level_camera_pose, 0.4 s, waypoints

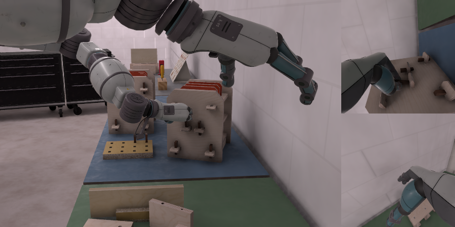R 158 110 583, 44 72 54, 77 0 -64, 119, tips 21 -14 152, 34 129 154, 9 130 155. L 55 381 1321, 35 38 86, -93 20 30, 0, tips 20 -45 152, 25 -69 155, 9 -55 78. Base. Camera 565, 0 26 96, 100 1 0
R539527396544572554577500436119t500500500i500500500m500500500 L514595580535538586407520530000t500500500i500500500m500500500 B500500500

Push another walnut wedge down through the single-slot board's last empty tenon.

R540527396i500501500 L514595581535538586407520530000t506484494i503518493m500501501
